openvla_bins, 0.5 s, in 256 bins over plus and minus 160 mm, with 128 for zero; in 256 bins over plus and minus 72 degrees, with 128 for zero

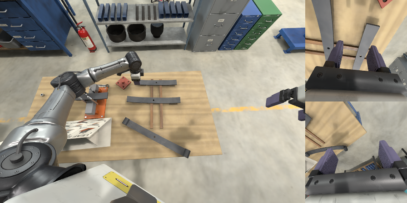R 463 23 376, 0 38 93, 89 43 -17, 94. L -104 -152 747, 0 38 92, -1 -92 38, 55. Base. Camera 1594, 0 -38 -93

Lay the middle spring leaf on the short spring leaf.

128 128 128 128 128 128 255 208 112 166 129 128 129 149 128 128 128
